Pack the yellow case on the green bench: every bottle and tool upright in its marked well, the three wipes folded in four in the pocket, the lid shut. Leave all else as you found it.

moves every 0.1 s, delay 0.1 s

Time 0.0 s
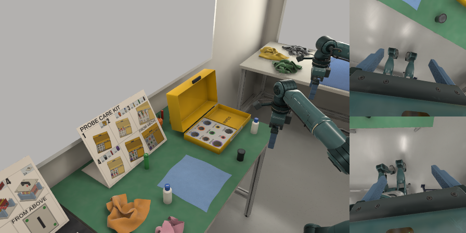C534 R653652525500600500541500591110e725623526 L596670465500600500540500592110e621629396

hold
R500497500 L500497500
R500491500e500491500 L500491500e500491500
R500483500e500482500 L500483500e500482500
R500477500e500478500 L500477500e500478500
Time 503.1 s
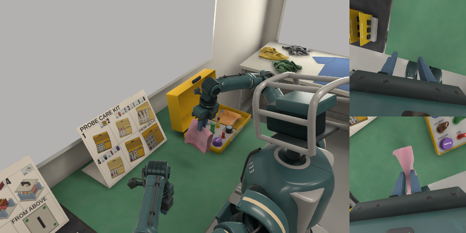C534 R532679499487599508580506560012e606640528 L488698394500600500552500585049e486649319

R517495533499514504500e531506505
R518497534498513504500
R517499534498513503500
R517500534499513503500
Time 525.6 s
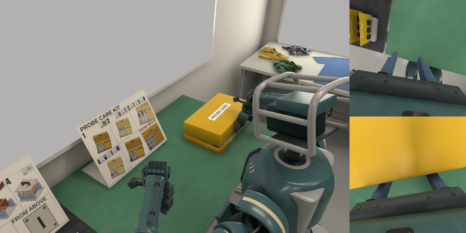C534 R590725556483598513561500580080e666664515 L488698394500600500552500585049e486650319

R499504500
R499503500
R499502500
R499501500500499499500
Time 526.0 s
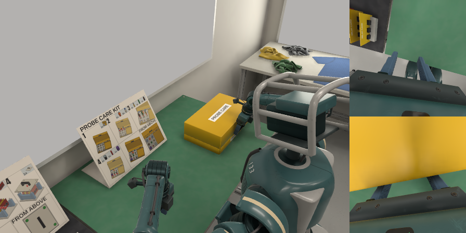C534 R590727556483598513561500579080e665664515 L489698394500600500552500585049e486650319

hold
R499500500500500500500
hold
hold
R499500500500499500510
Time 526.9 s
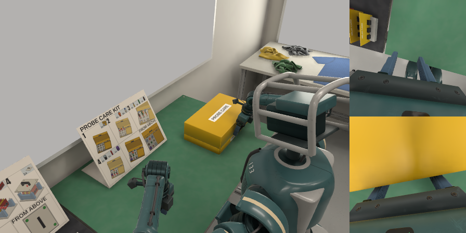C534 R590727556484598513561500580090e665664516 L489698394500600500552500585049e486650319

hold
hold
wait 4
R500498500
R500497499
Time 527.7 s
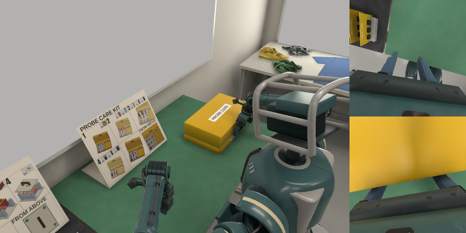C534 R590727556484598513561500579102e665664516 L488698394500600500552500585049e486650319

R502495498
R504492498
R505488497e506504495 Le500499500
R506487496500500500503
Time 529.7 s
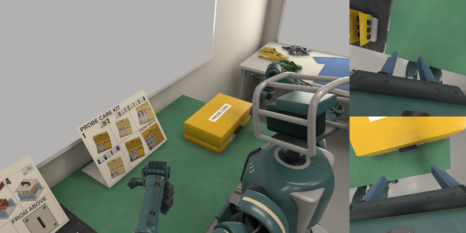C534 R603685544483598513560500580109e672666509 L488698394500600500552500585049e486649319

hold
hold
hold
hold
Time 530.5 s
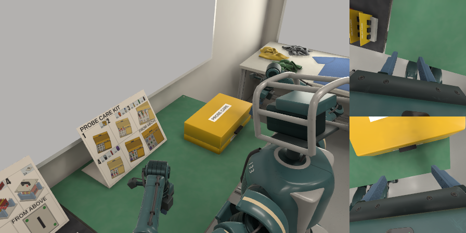C534 R602685544484598513560500580109e672666509 L488698394500600500552500585049e486649319

done
